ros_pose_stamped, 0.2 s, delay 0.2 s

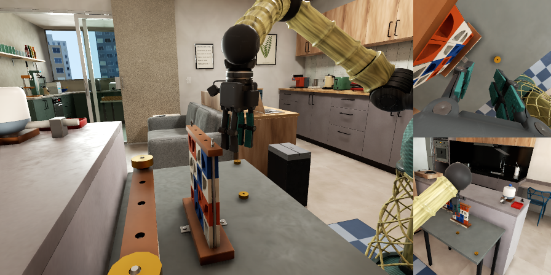R 760 -323 195, 1 -4 -100, -99 -13 0, 45. Base. Camera 1145 106 350, -55 -80 -24, -82 57 -3
pose: {position: {x: 0.7605, y: -0.3231, z: 0.1948}, orientation: {x: 0.751, y: -0.661, z: 0.015, w: 0.011}}
gripper: {position: 0.0446}
base: {forward: 0.0000, left: 0.0000, turn_left: 0.000}

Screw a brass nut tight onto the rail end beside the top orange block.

pose: {position: {x: 0.7156, y: -0.3463, z: 0.0919}, orientation: {x: 0.846, y: -0.534, z: 0.004, w: 0.003}}
base: {forward: -0.0001, left: 0.0000, turn_left: 0.000}
